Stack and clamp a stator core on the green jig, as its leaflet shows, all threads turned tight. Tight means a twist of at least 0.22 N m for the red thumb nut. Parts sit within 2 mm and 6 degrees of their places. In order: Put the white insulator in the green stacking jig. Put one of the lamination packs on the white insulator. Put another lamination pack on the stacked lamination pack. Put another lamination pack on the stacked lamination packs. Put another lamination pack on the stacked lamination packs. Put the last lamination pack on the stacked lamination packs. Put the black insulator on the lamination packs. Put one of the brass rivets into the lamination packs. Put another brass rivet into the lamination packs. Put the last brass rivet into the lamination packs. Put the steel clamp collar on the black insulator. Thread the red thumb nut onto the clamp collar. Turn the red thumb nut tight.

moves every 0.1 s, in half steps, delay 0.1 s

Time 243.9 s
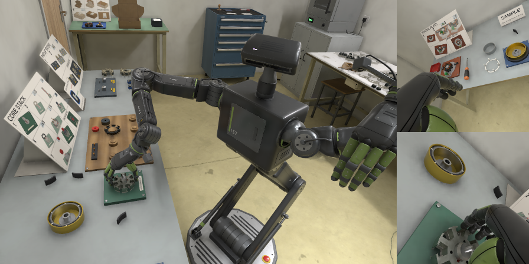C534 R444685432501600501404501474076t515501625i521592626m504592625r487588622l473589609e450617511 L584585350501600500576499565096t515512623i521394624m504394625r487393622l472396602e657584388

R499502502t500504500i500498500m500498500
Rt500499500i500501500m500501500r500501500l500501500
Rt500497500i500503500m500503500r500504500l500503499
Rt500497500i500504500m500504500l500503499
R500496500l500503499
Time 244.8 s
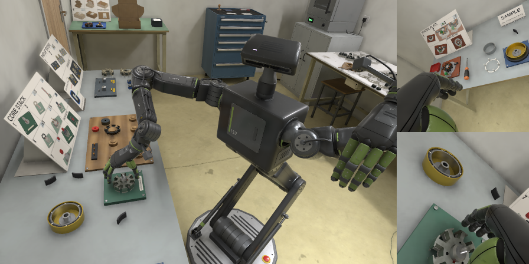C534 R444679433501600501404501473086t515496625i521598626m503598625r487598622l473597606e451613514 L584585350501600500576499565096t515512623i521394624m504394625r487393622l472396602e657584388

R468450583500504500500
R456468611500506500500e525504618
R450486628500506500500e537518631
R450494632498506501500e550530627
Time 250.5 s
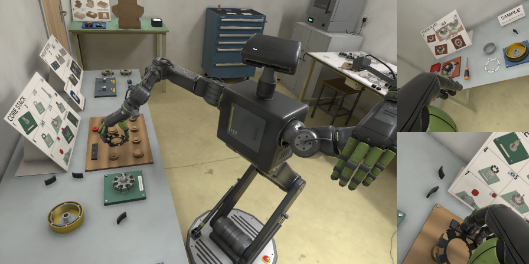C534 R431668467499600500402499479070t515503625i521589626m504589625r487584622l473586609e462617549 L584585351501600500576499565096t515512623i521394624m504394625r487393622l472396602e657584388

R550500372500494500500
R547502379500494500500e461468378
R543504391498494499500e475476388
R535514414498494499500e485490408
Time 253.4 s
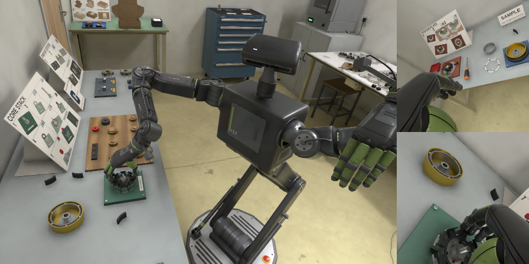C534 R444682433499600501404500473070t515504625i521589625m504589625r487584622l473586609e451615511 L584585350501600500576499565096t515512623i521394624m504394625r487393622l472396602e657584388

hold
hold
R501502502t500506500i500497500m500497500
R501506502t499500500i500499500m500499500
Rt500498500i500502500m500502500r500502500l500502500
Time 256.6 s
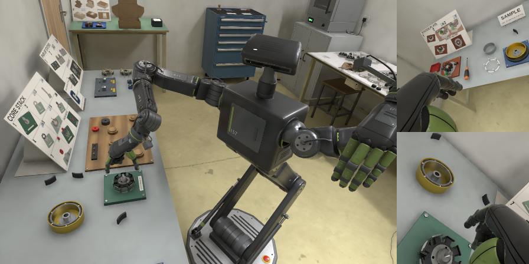C534 R441670436499600502404499473046t515504623i515586622m506543575r490540566l478539559e452609518 L584585350501600500576499565096t515512623i521394624m504394625r487393622l472396602e657584388

R432484585504500501500t501512484i501489486
R419494599507500502500t501510486i501490490e521512590
R416498604507500502500t501511490i501491497
R416500604507502502500t501511497i502488500
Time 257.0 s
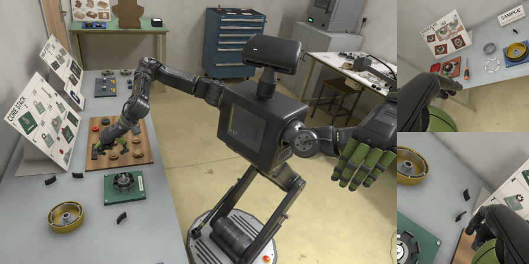C534 R427668454498600506404500472028t516516608i516575608m506543575r490540566l478539559e456612537 L584585350501600500576499565096t515512623i521394624m504394625r487393622l472396602e657584388

R418498604507502502500t501512499i501489500
R418498602507500502500t501509500i501495500
R419500599507500502500i500496500
R429500590507500502500t500504500
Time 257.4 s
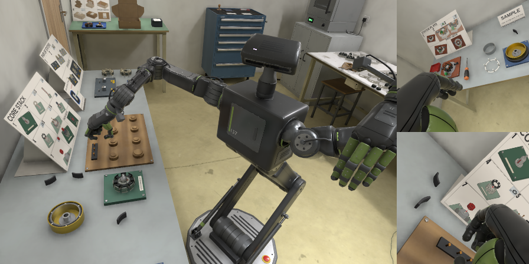C534 R409668476497599510404500473010t517528607i518564608m506543575r490540566l478539559e462618551 L584585351501600500576499565096t515512623i521394624m504394625r487393622l472396602e657584388

R443498574505500503500t499495499i500497499m500500499
R460498549503500503500t499496500i500499500m500501500e510500514
R479502527502500501500t500499499i500499499m500501500
R491508511t501505499i501496498m500500499r500500498l501500499
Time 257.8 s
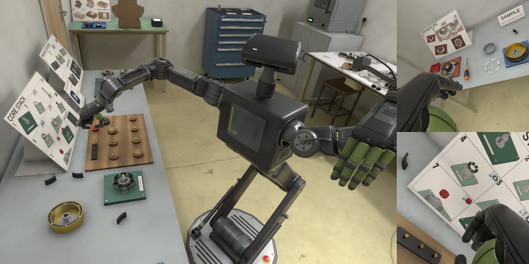C534 R397668491496599514404499473011t517526606i518562608m506544574r490540566l478539559e465619555 L584585351501600500576499565096t515512623i521394624m504394625r487393622l472396602e657584388

R497520503t501508498i501493497m500500497r500500497l501500497
R500534500t501504501i500501501m500500501r500500501l501500500
R499550498t500499501r500500501l500500501
R499568498t500499501m500500502r500500502
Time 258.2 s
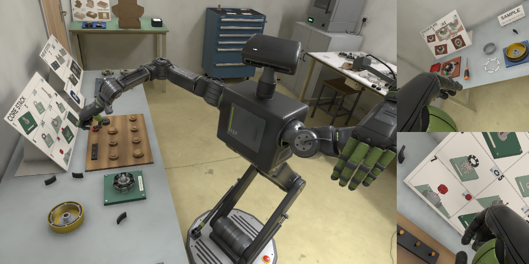C534 R397674491496599514404500473003t518533606i518559607m506544573r490540565l479539558e465620555 L584585351501600500576499565096t515512623i521394624m504394625r487393622l472396602e657584388

R499576498501500502500
R500566500
R502550499
R502528499
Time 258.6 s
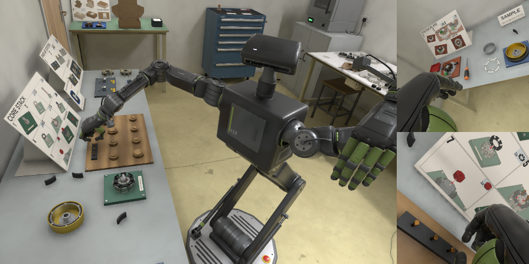C534 R397690491495599514404499473006t518532606i518562608m506544574r490540566l478539559e464623553 L584585351501600500576499565096t515512623i521394624m504394625r487393622l472396602e657584388

R500512500
hold
hold
hold
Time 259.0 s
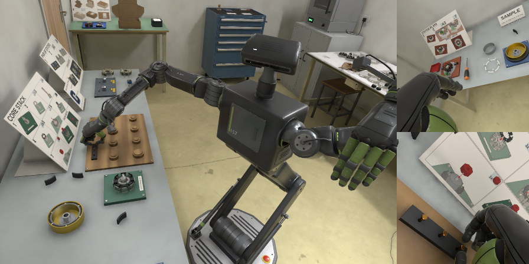C534 R397692491495599514404499473006t518532606i518562608m506544574r490540566l478539559e463623553 L584585351501600500576499565096t515512623i521394624m504394625r487393622l472396602e657584388

hold
hold
R501498498
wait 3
Rt500505500i501495499
R499500498
Ri500495500
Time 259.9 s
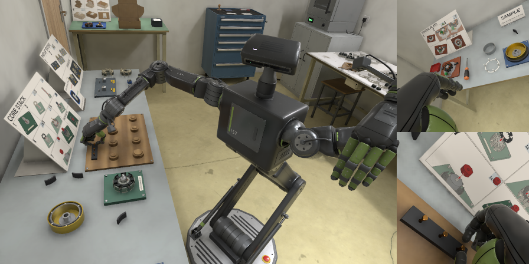C534 R397691491495599514404499473003t518534606i519560608m506544574r490540566l478539559e463623553 L584585351501600500576499565096t515512623i521394624m504394625r487393622l472396602e657584388

Ri500495500
hold
Rt500497500i500499500
Rt500499499i500499499m500500498r500501498l500500499
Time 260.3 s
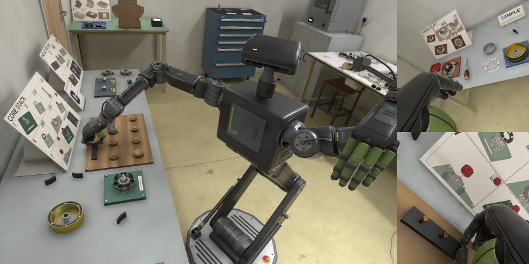C534 R397692491495599514404499473000t518536606i519555608m506543574r490540566l478539559e463623552 L584585351501600500576499565096t515512623i521394624m504394625r487393622l472396602e657584388

Rm500500497r500500497l501500497
Rt500502499i500497499m500500497
Rm500500497r500500497
Rm500500497l500501498
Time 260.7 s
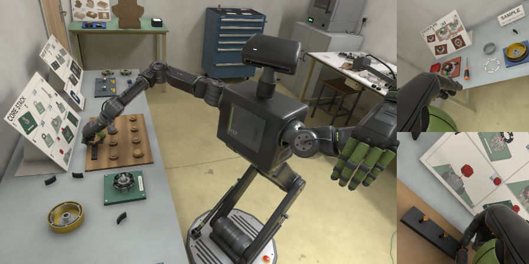C534 R397692491495599514404499473000t517535606i519555608m506544571r490540563l479539557e463623552 L584585351501600500576499565096t515512623i521394624m504394625r487393622l472396602e657584388

Rt500503499i500498499r500501498
hold
Rr500501499
hold
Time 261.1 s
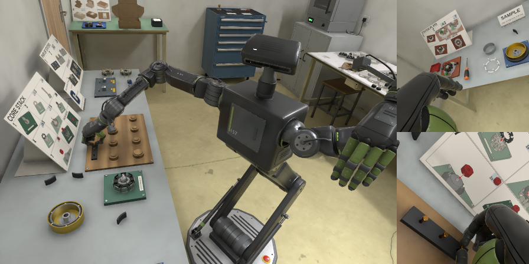C534 R397692491495599514404499473000t517535606i519554608m506544569r490541561l479540555e463623552 L584585351501600500576499565096t515512623i521394624m504394625r487393622l472396602e657584388

hold
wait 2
R500496500
R500494500
R500486500t500501500
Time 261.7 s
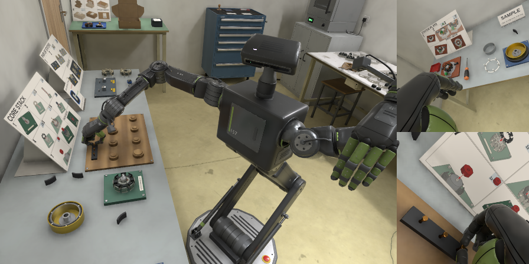C534 R397691491495599514404499473000t517536606i519554608m506544569r490541561l479540555e463623553 L584585351501600500576499565096t515512623i521394624m504394625r487393622l472396602e657584388

R502476499m500500501r500500501l500500501
R507458494499494498500i500499500
R512446484499484498500
R528448462499466496500m500500501
